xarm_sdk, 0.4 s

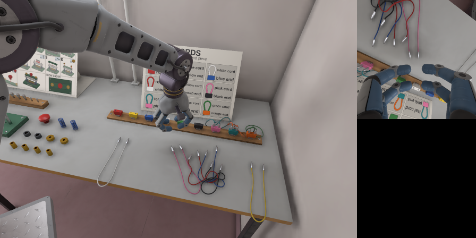R 851 190 122, 5 6 -100, -98 19 -4, 19, tips 18 -17 131, 18 18 130, -18 17 130, -18 -17 131. Camera 601 -259 622, 38 63 -67, 87 -49 3
arm.set_servo_cartesian([851.1, 189.6, 122.3, -178.0, 3.9, -100.5])
arm.set_gripper_position(128)
arm.move_thumb(18.1, -17.1, 130.6)
arm.move_index(18.4, 17.9, 130.4)
arm.move_middle(-18.4, 17.0, 130.3)
arm.move_ring(-18.4, -17.3, 130.7)

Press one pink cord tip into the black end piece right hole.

arm.set_servo_cartesian([849.3, 190.0, 122.1, -179.1, 3.4, -97.8])
arm.set_gripper_position(126)
arm.move_thumb(18.1, -17.5, 130.9)
arm.move_index(18.4, 17.5, 130.4)
arm.move_middle(-18.4, 17.8, 130.3)
arm.move_ring(-18.4, -17.4, 130.7)
